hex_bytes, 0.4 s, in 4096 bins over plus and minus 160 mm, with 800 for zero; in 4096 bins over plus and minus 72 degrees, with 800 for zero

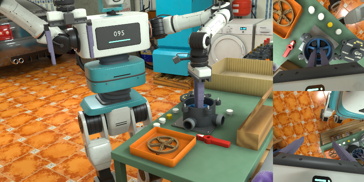R -247 221 1021, 0 100 0, 92 0 40, 128. L 214 457 1048, 0 100 0, -15 0 99, 15. Camera 528, -2 34 94, 100 7 0

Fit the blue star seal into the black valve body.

8008018008008008000007FF8007E77FD801800B42
